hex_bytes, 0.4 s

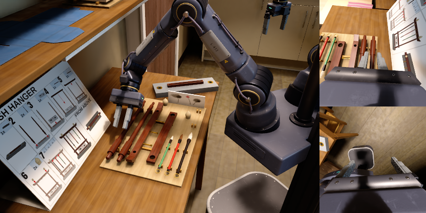R 538 459 1310, 0 100 0, 86 0 51, 110. L -142 612 780, -22 68 -70, -95 1 31, 26. Base. Camera 1498, 0 57 82, 100 1 0

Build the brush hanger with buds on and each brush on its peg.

8017FC7FF8008008000007B48158778028237EEC45800800800
